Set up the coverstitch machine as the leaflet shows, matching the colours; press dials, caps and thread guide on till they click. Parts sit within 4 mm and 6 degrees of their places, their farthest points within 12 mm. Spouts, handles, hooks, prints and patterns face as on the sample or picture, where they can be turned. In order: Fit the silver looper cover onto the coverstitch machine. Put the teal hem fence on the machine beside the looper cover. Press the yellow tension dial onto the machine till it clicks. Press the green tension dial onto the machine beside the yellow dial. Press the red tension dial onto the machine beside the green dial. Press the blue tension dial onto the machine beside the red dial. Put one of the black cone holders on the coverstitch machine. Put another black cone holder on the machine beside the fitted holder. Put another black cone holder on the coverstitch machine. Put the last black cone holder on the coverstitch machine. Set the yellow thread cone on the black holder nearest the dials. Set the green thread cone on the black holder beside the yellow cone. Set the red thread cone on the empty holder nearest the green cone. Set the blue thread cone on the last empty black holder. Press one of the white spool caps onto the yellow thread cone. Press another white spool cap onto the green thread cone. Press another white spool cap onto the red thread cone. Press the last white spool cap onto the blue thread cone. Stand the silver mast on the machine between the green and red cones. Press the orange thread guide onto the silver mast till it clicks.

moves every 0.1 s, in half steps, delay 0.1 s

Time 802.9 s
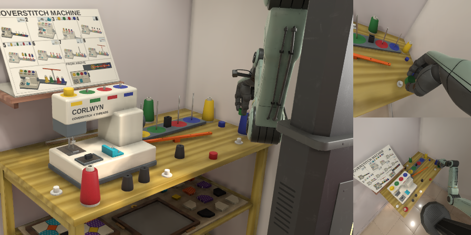C518 R570612630499600508490492599021t519535648i532574650m507577649r487552568e569592518

R407470465497486501500
R406468467497486501500
R405468469497486501500
R405468469499486502500
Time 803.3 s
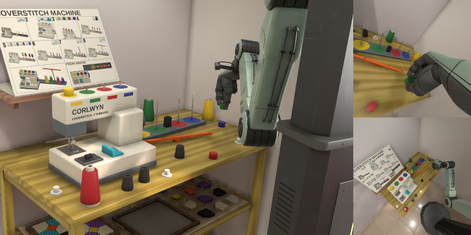C518 R548604621499600507479493598021t519535648i532574650m507577649r487552568e562593515

R405466469499486502500
R406466467497486501500
R409466466498486499500
R410466465500486500500
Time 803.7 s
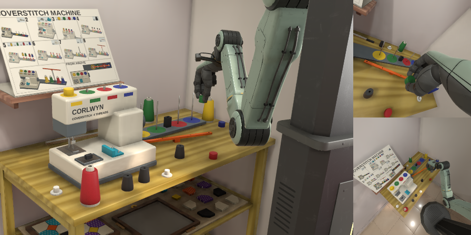C518 R529598615498600506470494595021t519535648i532574650m507577649r487552568e557593516

R410466460499486502500
R412466457499486502500
R415468456499488502500
R415468456499488502500
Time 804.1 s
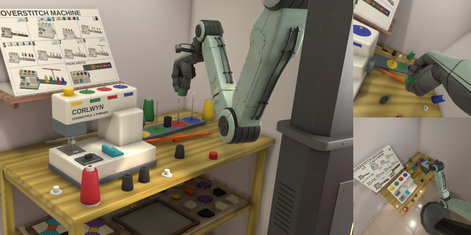C518 R509590606498600506460494592021t519535648i532574650m507577649r487552568e550591517

R413468455497486501500
R413470455498486499500
R412472457500486500500
R410476456499486502500
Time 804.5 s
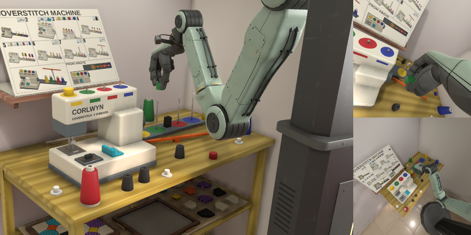C518 R490583596498600505452494587021t519535648i532574650m507577649r487552568e541589518

R409478457499486502500
R409482457499486502500
R408486459499486502500
R407488461500486500500
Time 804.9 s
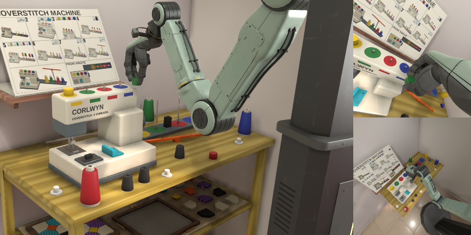C518 R469578586497600505443494582021t519535648i532574650m507577649r487552568e531586518

R406490463500486500500
R404494463499486502500t504527491i497485495
R413498466499488502500
R428500472500490500500
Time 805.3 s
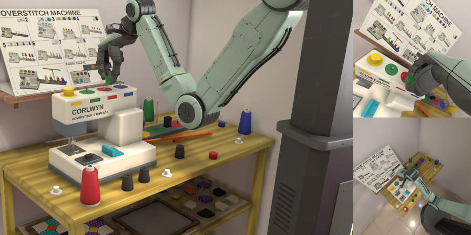C518 R448576577497600504434495575021t520535648i532574650m507577649r487552568e520582517

R447502480500492500500
R464502487499494502500
R477500492
R487500495
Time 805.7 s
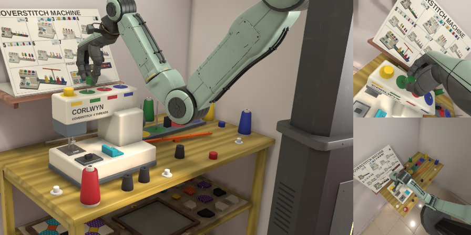C518 R435577572497600503429496571021t520535648i532574650m507576649r487552568e513578516

R493502496
R496500498502498501500
hold
hold
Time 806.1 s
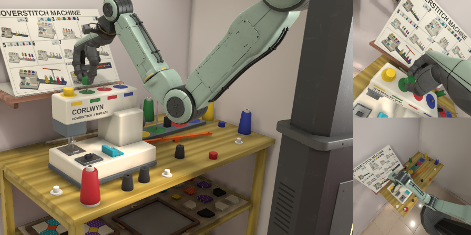C518 R433577572497600504429495570021t520535648i532574650m507576649r487552568e513578515

R500502500
R500508500
R500514500
R500516500
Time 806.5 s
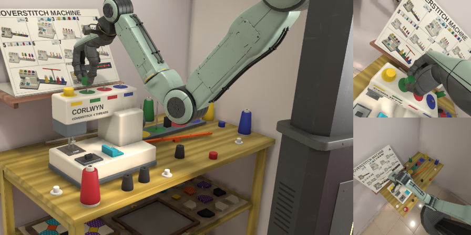C518 R433577572497600504429495570021t520535648i532574650m507576649r487552568e513579515

R500516500
R500516500
R500516500
R500518500
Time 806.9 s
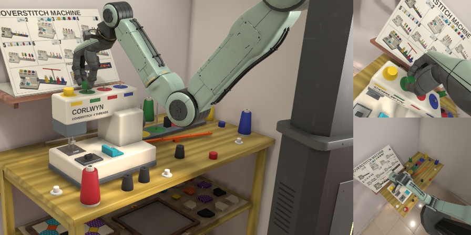C518 R433581572496600504429495570021t520535648i531574650m507576649r487552568e515580514

R499524502498500499500
R499524502
R499528502498500499500
R499536502497500496500
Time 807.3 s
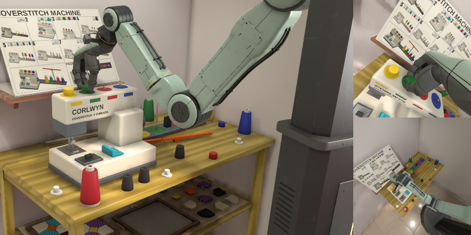C518 R433584571496600503429495570021t520535649i531574650m507576649r487552568e516581513

R497542501496500495500
R497542501
R499542502
hold
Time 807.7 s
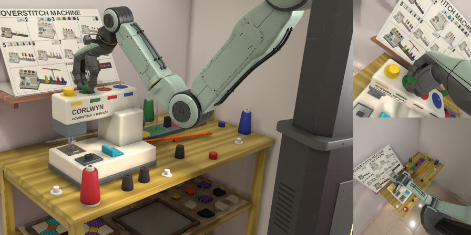C518 R433584572496600503429495570021t520534648i531573650m507575648r487552568e516581514

R499538502
R499524502499500497500
R499512502
R500502500500500500500
R500496500502500501500
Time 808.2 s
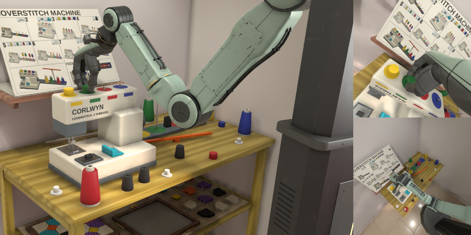C518 R433584572497600503429496570021t520534648i531573650m507575649r487552568e515581514

R500494500
R500492500
hold
hold
Rt501515496i499493498m500494498
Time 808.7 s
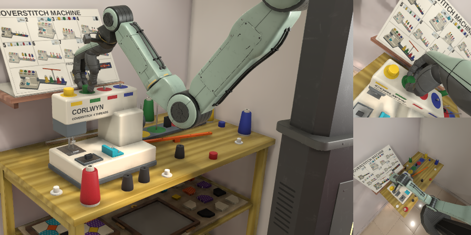C518 R433583572497600503429495570022t520534649i531574650m507576650r487552568e515581514

Rt500501500i500501500m500501500
Rt500499500
Ri500501500
R500496500m500501500
Rt500500499i500501500
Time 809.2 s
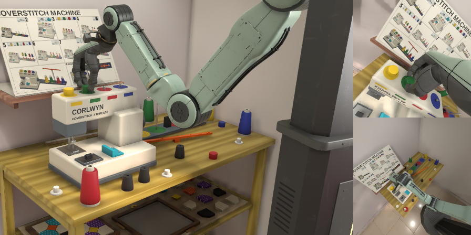C518 R433583572496600503429495570026t520531649i532575650m507577650r487552568e515581514

Rt500496500i500505500m500505500r500500501
Rt500493500i500510500m500508500r500498505
Rt500493500i499510500m501508500r500499506
Rt500497500r500499506
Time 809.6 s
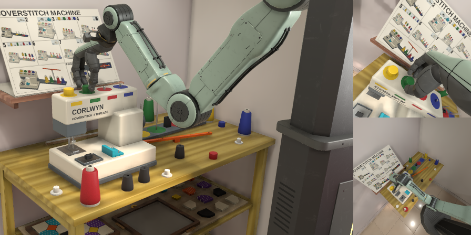C518 R433582572496600503429495570037t520527649i532583650m507584650r487551571e515580514

Rr500499506
Rr500498505
Rr500498504
hold
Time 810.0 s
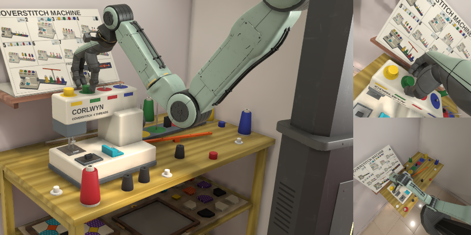C518 R433582572496600503429495570043t520525649i531587650m508587650r487549578e515580514

hold
hold
R500494500
R500484500
R502474501
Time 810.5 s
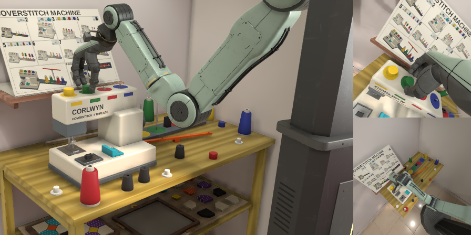C518 R433581572496600503429495570043t520525649i531587650m508587650r487548579e515580514

R504470500
R523472504t500498500i500502500m500502500
R555482507501502503500
R582494513503504504500i500502500m500502500
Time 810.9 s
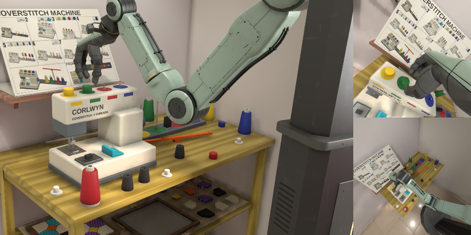C518 R439575572495600504429494571045t520524649i531588650m508588650r487548579e516580516

R597504514503504504500
R602512517504504502500
R601520516502504501500
R597526519500504500500
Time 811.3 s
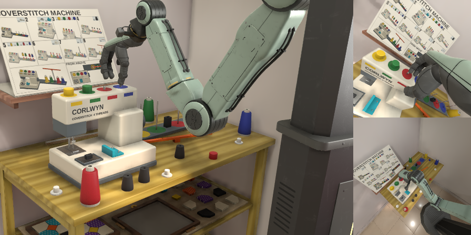C518 R461577576493599507432490573047t520523649i531589650m508589650r487548579e530588513

R596532520500504500500
R595540522500504500500
R591546525500504500500
R584552525501504498500
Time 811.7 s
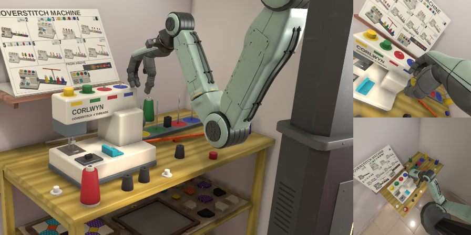C518 R479585580492599507434489574047t520523649i531589650m508589650r487548579e541592510

R582556524501504498500
R580560525499504497500
R578564524499504497500
R577566526501504498500
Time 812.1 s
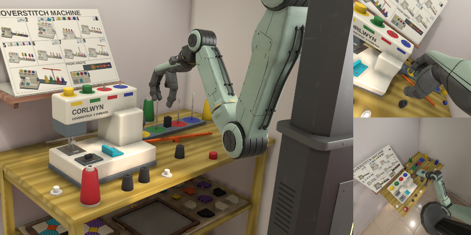C518 R500599587493600507436490576047t520523649i531589650m508589650r487548579e555597500

R575566525501504498500
R573566524499506497500
R573566524
R573568524499504497500
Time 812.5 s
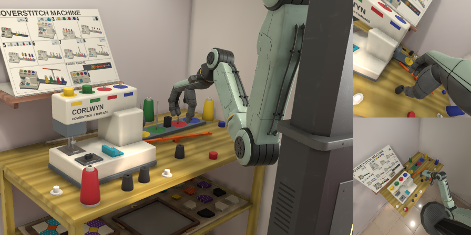C518 R515612591494600507438491578047t520523649i531589650m508589650r487548579e560598495

R573568524499504497500
R574570522499504497500
R573568521499504497500
R566562520497504496500
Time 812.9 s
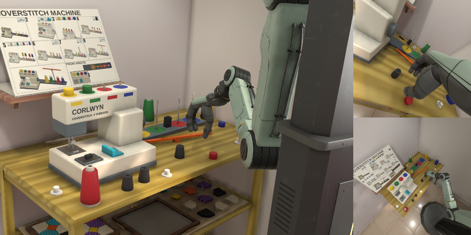C518 R531628597495600505440493580047t520523649i531589650m508589650r487548579e563599491

R556554519
R542542514499502497500
R529528509
R518518505501502498500
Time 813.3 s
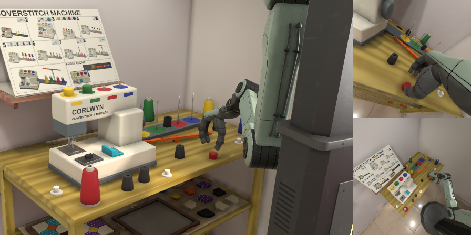C518 R543639600496600504441495581047t520523649i531589650m508589650r487548579e564599492

R510510503
R506506501
R504502502
hold
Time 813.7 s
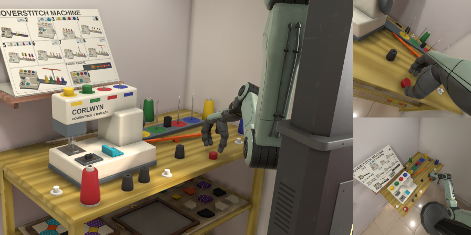C518 R545641601497600504442495581047t520523649i531589650m508589650r487548579e564599492

hold
hold
R500508500
R500518500
R500524500
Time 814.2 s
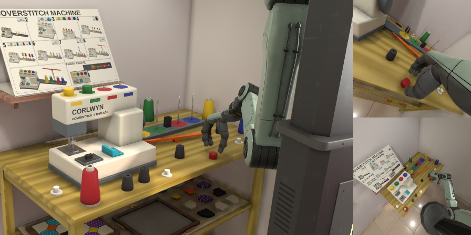C518 R545642601497600504442495581047t520523649i531589650m508589650r487548579e564599492

R500526500
R500522500
R499518497t500502500i500498500m500498500
R500510500t500506500i500494500m500495500
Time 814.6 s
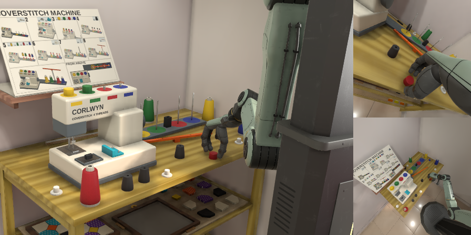C518 R545647601497600504442495581047t520523649i531589650m508589650r487548579e564599491

R500506500m500495500
Rt500505500i500494500m500495500
Rt500504500i500494500m500495500
Rt500504500i500494500m500495500
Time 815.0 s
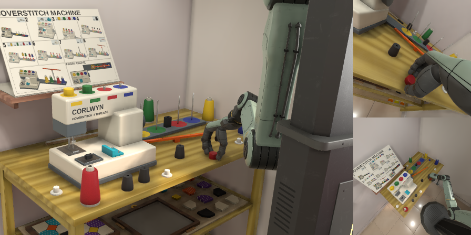C518 R545649601497600504442495581035t520529649i531583650m508584650r487548579e564599491

Rt500504500i500494500m500495500
Rt500504500i500494500m500495500
Rt499500500i500499500m500495500
Rt500505499i500497499m500498499
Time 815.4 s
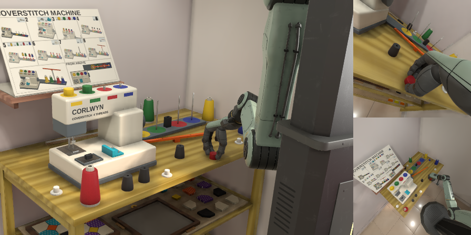C518 R545649601497600504442495581026t520532649i531576651m508578650r487548579e564599491

Rt501517495i499492497m499494497r500500498
Rt502527492i498487496m499490495r500500496
Rt502521494i498490497m500492497
Rt502521494i498489497m500491497r500500496
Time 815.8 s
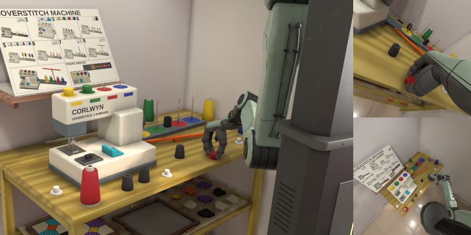C518 R545649601497600504442495581023t519534648i531575650m508577649r487548577e564599491

Rr500500497
Rt502522493m499490496r500500497
Rr500501497
Rt503523493i498488496r500501497
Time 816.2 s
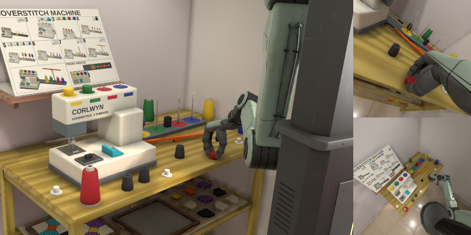C518 R545649601497600504442495581022t519534648i531575650m508577650r487548573e564599491

R500492500m500489496r500501497
R498482499t503524493i498487496r500501497
R496470498t503524492
R492462498t503525492r500502499
